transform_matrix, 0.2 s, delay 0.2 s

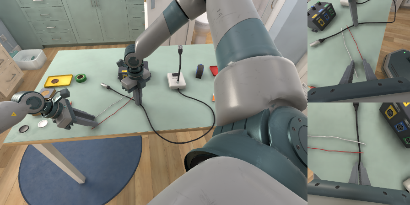R 543 -377 815, 0 0 -100, 3 -100 0, 5. L 596 -153 819, -11 -55 -83, -98 20 0, 33. Camera 112 -58 1398, 48 -47 -74, -70 -71 0
right matrix: 1.000 0.027 0.000 0.543 0.027 -1.000 0.004 -0.377 0.000 -0.004 -1.000 0.815; gripper: 0.005
left matrix: -0.163 -0.981 -0.108 0.596 -0.810 0.196 -0.553 -0.153 0.564 -0.003 -0.826 0.819; gripper: 0.033

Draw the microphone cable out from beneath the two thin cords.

right matrix: 1.000 0.009 0.003 0.568 0.009 -1.000 -0.001 -0.461 0.003 0.001 -1.000 0.817; gripper: 0.000
left matrix: -0.163 -0.981 -0.108 0.596 -0.810 0.195 -0.553 -0.153 0.563 -0.003 -0.826 0.818
